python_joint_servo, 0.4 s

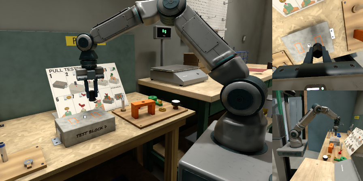R joints 2 37 32 83 -22 66 -120, 604 184 153, 1 -1 -100, -45 -90 0, 24. Torso joints 462. Base. Camera -7 603 355, 62 -74 -25, -77 -64 -2
arm.servo_j([0.032, 0.645, 0.565, 1.442, -0.377, 1.151, -2.086])
arm.gripper.move(0.024)
torso.move(0.462)
base.move(0.000, 0.000, 0.000)

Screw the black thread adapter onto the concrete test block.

arm.servo_j([0.043, 0.740, 0.724, 1.368, -0.513, 1.211, -2.710])
arm.gripper.move(0.000)
